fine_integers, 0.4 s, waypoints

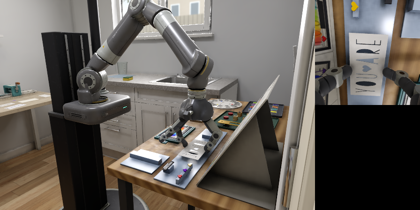R 597 -40 34, 0 -1 -100, -100 0 0, 61, tips 0 -43 168, 30 123 159, 0 41 170, -30 122 159. Camera 864 -718 379, -51 82 -26, 85 52 -2
59688,-4013,3384,22251,-22160,115,6125,0,-4327,16807,3034,12278,15874,0,4127,17010,-3034,12235,15913

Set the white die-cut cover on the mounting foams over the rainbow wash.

59684,-4013,3260,22254,-22159,115,4103,0,-3925,16582,3034,11830,16261,0,3475,16908,-3034,11847,16242
